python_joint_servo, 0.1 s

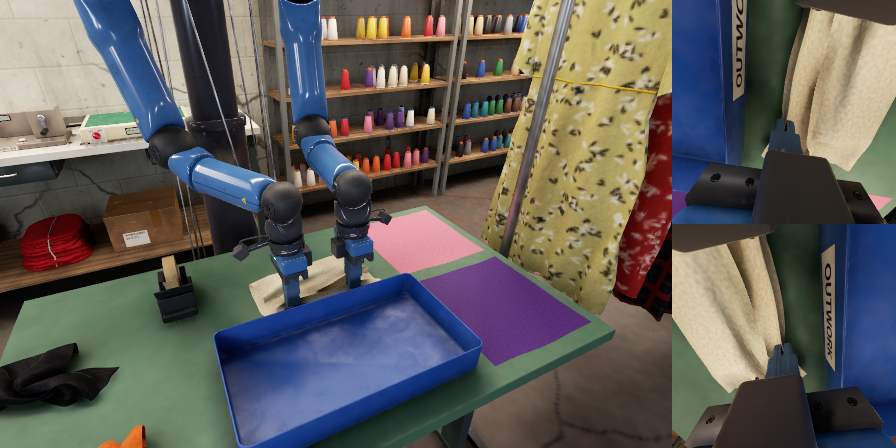R joints -30 19 70 -1 -87 -60, 493 19 30, 3 1 -100, 100 0 3, 2. L joints -7 9 84 0 -91 -83, 494 163 29, 3 0 -100, -100 1 -3, 2. Torso joints 765. Base. Camera 1084 -148 548, -79 36 -49, 42 91 -1
right.servo_j([-0.521, 0.326, 1.224, -0.009, -1.519, -1.049])
right.gripper.move(0.002)
left.servo_j([-0.129, 0.149, 1.464, -0.005, -1.580, -1.448])
left.gripper.move(0.002)
torso.move(0.765)
base.move(0.000, 0.000, 0.000)

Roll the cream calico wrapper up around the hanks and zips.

right.servo_j([-0.545, 0.275, 1.337, -0.043, -1.542, -1.026])
right.gripper.move(0.003)
left.servo_j([-0.135, 0.095, 1.572, -0.013, -1.582, -1.442])
left.gripper.move(0.003)
